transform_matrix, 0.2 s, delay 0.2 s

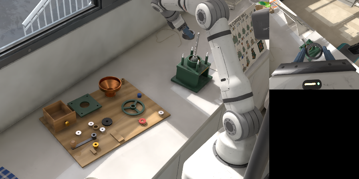R 556 -336 353, -38 -55 -74, -82 57 -1, 60. Base. Camera -281 953 1233, 52 -57 -64, -73 -69 2
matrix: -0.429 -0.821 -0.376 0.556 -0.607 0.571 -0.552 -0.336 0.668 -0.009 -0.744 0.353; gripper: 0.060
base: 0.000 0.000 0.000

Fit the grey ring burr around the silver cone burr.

matrix: -0.428 -0.822 -0.375 0.561 -0.604 0.569 -0.558 -0.424 0.672 -0.012 -0.740 0.346; gripper: 0.051
